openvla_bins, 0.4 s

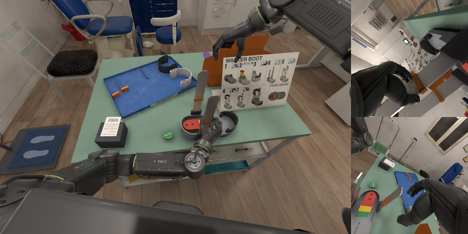R 179 -209 493, 0 58 81, -95 -25 18, 54, tips 12 6 105, 20 72 106, 5 73 105, -9 34 55, -18 33 50. L 134 14 572, -13 -80 59, -99 10 -8, 34, tips 12 -13 105, 19 -60 106, 5 -60 106, -8 -36 47, -18 -35 43. Base. Head 8 54. Camera 670, 0 -58 -81

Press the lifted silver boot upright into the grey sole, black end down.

128 128 127 128 128 128 172 128 128 128 128 128 128 128 128 128 128 128 128 128 128 128 128 128 128 128 128 128 61 127 128 127 128 128 128 128 128 128 128 128 128 128 128 128 128 128 128 128 128
